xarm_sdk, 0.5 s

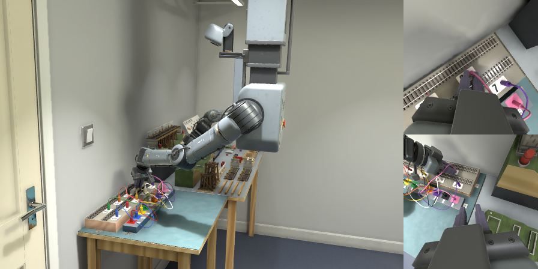R 472 -330 196, 55 33 -76, 51 -86 0, 22. L 640 -144 63, 37 -38 -85, -70 -71 1, 10. Base. Camera -160 1652 735, 24 -95 -20, -97 -25 3
right.set_servo_cartesian([472.4, -329.9, 195.8, -179.7, -40.1, 30.2])
right.set_gripper_position(202)
left.set_servo_cartesian([639.5, -144.5, 63.5, 179.1, -31.7, -44.0])
left.set_gripper_position(94)
base.move(0.0, 0.0, 0.0)

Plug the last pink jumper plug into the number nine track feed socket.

right.set_servo_cartesian([472.7, -329.8, 195.6, -179.7, -40.2, 30.2])
left.set_servo_cartesian([640.4, -144.7, 65.4, 179.2, -31.9, -44.1])
left.set_gripper_position(3)
base.move(-0.1, 0.2, 0.0)
